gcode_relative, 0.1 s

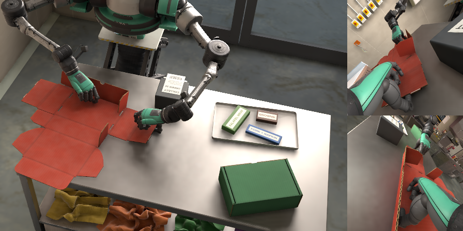R 465 -37 2, 1 1 -100, 41 91 2, 33, tips 15 14 109, 15 80 110, 6 44 75, -10 40 66, -21 39 59. L 549 241 8, -1 -22 -97, 6 97 -22, 34, tips 15 -13 109, 15 -80 110, 6 -44 74, -10 -40 66, -22 -39 59. Base. Camera 1796 602 1474, -67 -14 -73, -25 97 5

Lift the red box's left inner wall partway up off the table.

T1 G91 G1 X0.0 Y0.0 Z0.0 A0.0 B0.0 C0.0 S33.1
T2 G91 G1 X-0.1 Y-1.3 Z10.0 A-3.8 B0.0 C0.1 S33.6
